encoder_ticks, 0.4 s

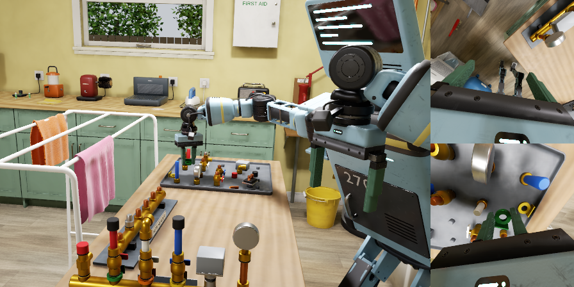R joints 100 98 -81 67 -84 82 -114, 297 -771 75, 0 -1 -100, 99 -12 0, 33. L joints 133 39 -72 96 -75 116 -118, 487 209 323, 0 0 -100, 0 -100 0, 110. Torso joints 382. Base. Camera 984 629 556, -49 -84 -25, -87 50 4
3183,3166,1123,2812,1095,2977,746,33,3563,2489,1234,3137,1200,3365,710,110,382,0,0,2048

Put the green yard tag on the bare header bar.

3258,3153,1182,2868,1032,3091,925,22,3564,2489,1235,3136,1200,3366,710,110,382,0,0,2048
